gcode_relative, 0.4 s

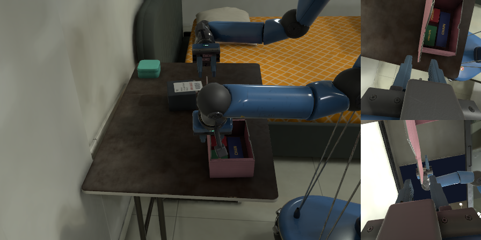R 537 -212 249, 16 95 -26, -99 17 0, 34. L 587 82 209, -9 -53 -84, -99 17 0, 34. Camera 763 883 828, -10 -82 -57, -99 15 -4

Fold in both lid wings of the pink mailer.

T1 G91 G1 X0.5 Y4.9 Z-1.5 A-0.1 B0.2 C-0.1 S33.7
T2 G91 G1 X-0.3 Y-3.2 Z-5.3
